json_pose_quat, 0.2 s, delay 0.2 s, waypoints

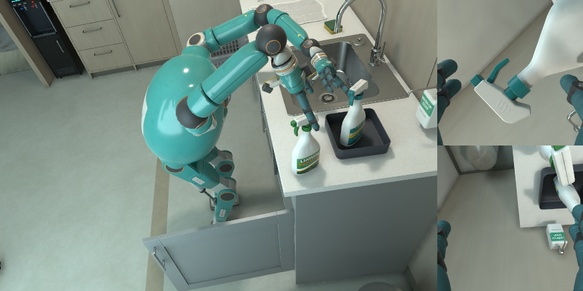R 410 -497 1296, 40 -6 -92, 8 100 -3, 126, tips 0 -75 146, 12 74 147, -12 74 147. L 582 -261 1128, 24 -95 -22, 65 33 -69, 110, tips 0 64 146, 12 -64 147, -12 -62 146. Camera 225 -1185 1933, -8 68 -73, 98 -6 -17
{"right": {"position": [0.410, -0.497, 1.296], "rotation": [0.204, 0.034, 0.978, -0.024], "gripper": 0.126, "thumb": [0.000, -0.075, 0.146], "index": [0.012, 0.074, 0.147], "middle": [-0.012, 0.074, 0.147]}, "left": {"position": [0.582, -0.261, 1.128], "rotation": [0.312, 0.207, 0.752, -0.542], "gripper": 0.110, "thumb": [0.000, 0.064, 0.146], "index": [0.012, -0.064, 0.147], "middle": [-0.012, -0.062, 0.146]}}

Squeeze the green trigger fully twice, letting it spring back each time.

{"right": {"position": [0.410, -0.496, 1.296]}, "left": {"position": [0.572, -0.267, 1.131], "rotation": [0.277, 0.106, 0.763, -0.574], "thumb": [0.000, 0.065, 0.145], "middle": [-0.012, -0.063, 0.146]}}
